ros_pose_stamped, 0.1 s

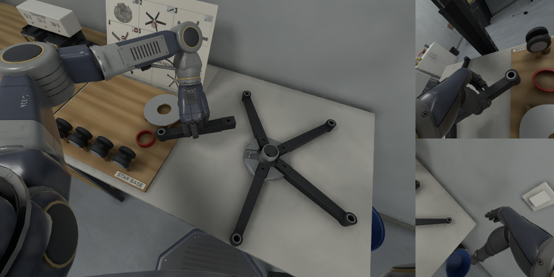R 463 -427 314, 0 0 -100, 100 0 0, 96, tips 15 -12 123, 21 106 124, 4 106 125, -13 107 122, -28 104 102. L 428 117 79, 0 0 -100, 95 30 0, 18, tips 13 -30 124, 21 -63 125, 2 -63 125, -10 -43 56, -22 -42 51. Base. Head 9 58. Camera 102 10 571, 52 8 -85, 16 -99 0
right_pose: {position: {x: 0.4630, y: -0.4274, z: 0.3137}, orientation: {x: 0.707, y: 0.707, z: -0.002, w: 0.001}}
right_gripper: {position: 0.0960}
right_thumb: {thumb_x: 0.0149, thumb_y: -0.0120, thumb_z: 0.1231}
right_index: {index_x: 0.0211, index_y: 0.1057, index_z: 0.1242}
right_middle: {middle_x: 0.0040, middle_y: 0.1063, middle_z: 0.1253}
right_ring: {ring_x: -0.0125, ring_y: 0.1067, ring_z: 0.1216}
right_little: {little_x: -0.0281, little_y: 0.1044, little_z: 0.1022}
left_pose: {position: {x: 0.4285, y: 0.1166, z: 0.0791}, orientation: {x: -0.590, y: -0.807, z: -0.002, w: 0.001}}
left_gripper: {position: 0.0181}
left_thumb: {thumb_x: 0.0130, thumb_y: -0.0298, thumb_z: 0.1239}
left_index: {index_x: 0.0208, index_y: -0.0632, index_z: 0.1252}
left_middle: {middle_x: 0.0022, middle_y: -0.0626, middle_z: 0.1253}
left_ring: {ring_x: -0.0098, ring_y: -0.0425, ring_z: 0.0560}
left_little: {little_x: -0.0221, little_y: -0.0420, little_z: 0.0513}
base: {forward: 0.0000, left: 0.0000, turn_left: 0.000}
head: {pan: 0.158, tilt: 1.012}

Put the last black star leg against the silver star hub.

right_pose: {position: {x: 0.4629, y: -0.4275, z: 0.3141}, orientation: {x: 0.707, y: 0.707, z: -0.002, w: 0.001}}
left_pose: {position: {x: 0.4175, y: 0.0890, z: 0.0771}, orientation: {x: -0.673, y: -0.740, z: -0.002, w: 0.002}}
left_gripper: {position: 0.0030}
left_thumb: {thumb_x: 0.0158, thumb_y: -0.0679, thumb_z: 0.1059}
left_index: {index_x: 0.0200, index_y: -0.0422, index_z: 0.1171}
left_middle: {middle_x: 0.0048, middle_y: -0.0421, middle_z: 0.1148}
left_ring: {ring_x: -0.0099, ring_y: -0.0420, ring_z: 0.0565}
left_little: {little_x: -0.0218, little_y: -0.0421, little_z: 0.0513}
